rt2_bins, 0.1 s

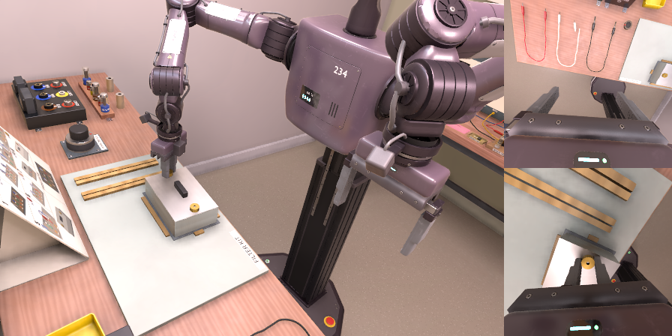R 395 -279 94, 0 0 -100, -92 -40 0, 24. L 432 341 429, 0 0 -100, 0 -100 0, 110. Base. Camera 870 486 789, -59 -55 -59, -74 65 14

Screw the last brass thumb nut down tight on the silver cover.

0 128 128 127 128 128 107 255 128 128 128 128 128 128 0 128 128 128
